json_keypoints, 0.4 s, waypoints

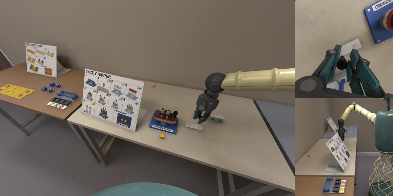R 580 -249 103, 0 1 -100, 83 56 0, 24. Base. Camera 134 6 606, 76 7 -65, 9 -100 0
{"arm": {"points": [580.3, -250.2, 222.6, 561.9, -261.4, 102.6, 597.9, -237.0, 102.7]}, "base": [0.0, 0.0, 0.000]}

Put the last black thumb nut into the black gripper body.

{"arm": {"points": [628.3, -151.5, 280.8, 617.3, -166.8, 160.9, 636.5, -136.1, 160.7]}, "base": [-0.1, 0.0, 0.000]}
